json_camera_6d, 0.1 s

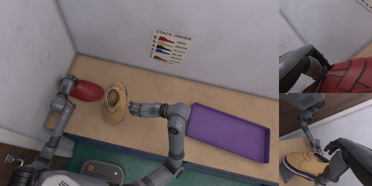R 4 79 893, -37 -12 92, -93 3 -37, 80, tips 17 -2 123, 28 95 125, 6 95 124, -17 95 121. L -441 -87 1219, 6 -41 91, -27 87 41, 2, tips 16 -39 124, 24 -57 126, 6 -57 125, -13 -54 121. Camera 1221, 9 -39 -92
{"right": {"position": [0.004, 0.079, 0.893], "rotation": [-0.022, 0.992, 0.125, -0.929, 0.026, -0.368], "gripper": 0.080, "thumb": [0.017, -0.002, 0.123], "index": [0.028, 0.095, 0.125], "middle": [0.006, 0.095, 0.124], "ring": [-0.017, 0.095, 0.121]}, "left": {"position": [-0.441, -0.087, 1.219], "rotation": [0.960, 0.274, 0.057, -0.273, 0.870, 0.410], "gripper": 0.002, "thumb": [0.016, -0.039, 0.124], "index": [0.024, -0.057, 0.126], "middle": [0.006, -0.057, 0.125], "ring": [-0.013, -0.054, 0.121]}}

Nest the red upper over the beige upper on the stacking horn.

{"right": {"position": [0.019, 0.081, 0.890], "rotation": [-0.041, 0.993, 0.114, -0.934, 0.003, -0.358], "gripper": 0.080, "thumb": [0.017, -0.002, 0.123], "index": [0.028, 0.095, 0.124], "middle": [0.006, 0.095, 0.124], "ring": [-0.017, 0.094, 0.121]}, "left": {"position": [-0.442, -0.086, 1.226], "rotation": [0.962, 0.267, 0.055, -0.266, 0.873, 0.409], "gripper": 0.000, "thumb": [0.018, -0.050, 0.119], "index": [0.024, -0.048, 0.122], "middle": [0.006, -0.053, 0.123], "ring": [-0.013, -0.051, 0.121]}}
